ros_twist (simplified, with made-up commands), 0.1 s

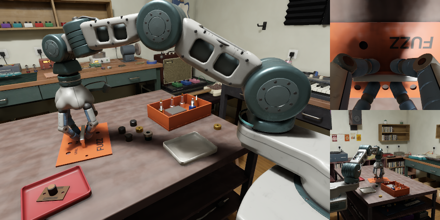R 623 341 917, 0 0 -100, -51 86 0, 30, tips 0 -25 158, 25 0 158, 0 24 157, -24 0 158. Base. Camera 29 404 1222, 77 -50 -41, -55 -83 -3

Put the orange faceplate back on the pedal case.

twist: {linear: {x: 0.000, y: 0.000, z: 0.000}, angular: {x: 0.00, y: 0.00, z: 0.00}}
gripper: {position: 0.021}
thumb: {thumb_x: 0.000, thumb_y: 0.025, thumb_z: 0.000}
index: {index_x: -0.024, index_y: 0.000, index_z: 0.000}
middle: {middle_x: 0.000, middle_y: -0.025, middle_z: 0.000}
ring: {ring_x: 0.027, ring_y: 0.000, ring_z: -0.001}
cmd_vel: {linear: {x: 0.000, y: 0.000}, angular: {z: 0.00}}
